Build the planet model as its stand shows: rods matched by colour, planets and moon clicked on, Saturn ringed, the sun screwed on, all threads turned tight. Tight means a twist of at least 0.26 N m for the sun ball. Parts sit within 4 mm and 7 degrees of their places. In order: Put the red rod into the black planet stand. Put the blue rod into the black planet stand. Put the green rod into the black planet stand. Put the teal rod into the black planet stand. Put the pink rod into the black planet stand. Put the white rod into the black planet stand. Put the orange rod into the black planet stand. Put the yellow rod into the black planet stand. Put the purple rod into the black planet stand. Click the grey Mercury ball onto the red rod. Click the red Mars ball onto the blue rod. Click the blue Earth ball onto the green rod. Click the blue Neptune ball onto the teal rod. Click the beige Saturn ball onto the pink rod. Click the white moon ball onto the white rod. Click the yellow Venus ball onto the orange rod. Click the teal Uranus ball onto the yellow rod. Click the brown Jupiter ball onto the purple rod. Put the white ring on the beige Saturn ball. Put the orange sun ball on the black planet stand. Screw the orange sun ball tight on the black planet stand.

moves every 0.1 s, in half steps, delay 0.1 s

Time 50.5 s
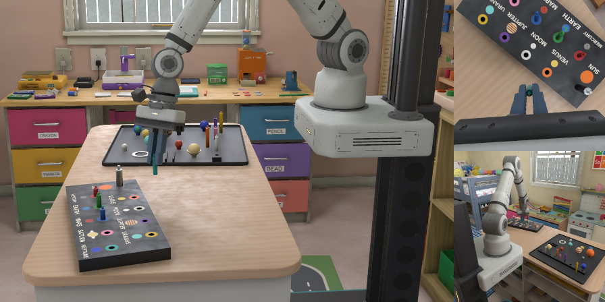C517 R457609573487596476412500547010e517485619

R477512390
R475512391
R476512393
R478512392
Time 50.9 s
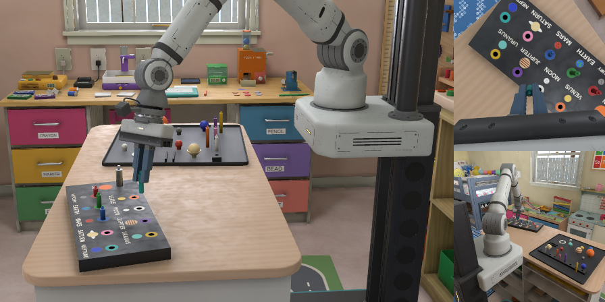C517 R451612546487596476412500547010e515496607

R477514390
R477516390
R477518396
R479520404
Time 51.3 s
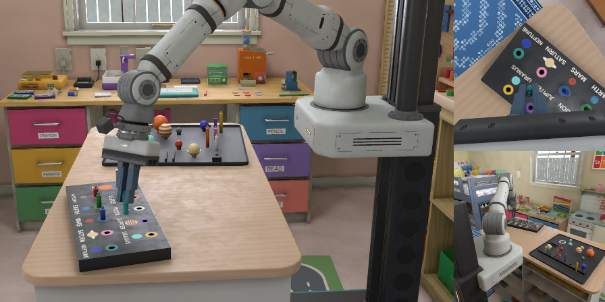C517 R446614526487596477412500547010e513513595

R483524420
R486526438
R490524463
R496520485
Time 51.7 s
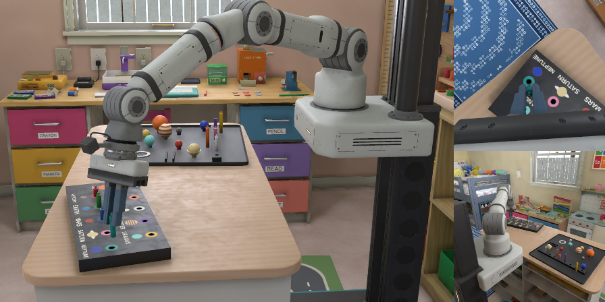C517 R443620512487596476412500547010e512531588

R499510496
hold
hold
R500502500
hold
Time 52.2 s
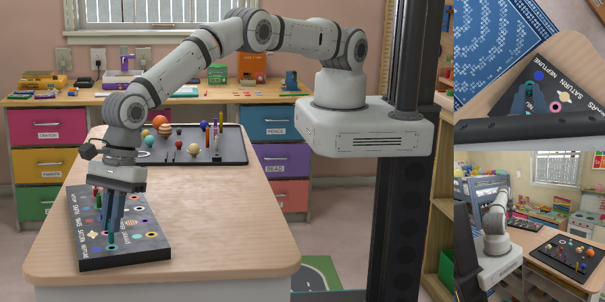C517 R443621512487596476412500547010e512533588

R500508500
R500512500
R500512500
R500510500
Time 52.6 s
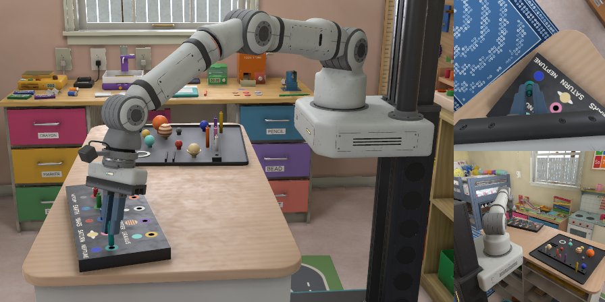C517 R443622512487596476412500547010e512534588

R500510500
R502512499
R502516501
R501518502
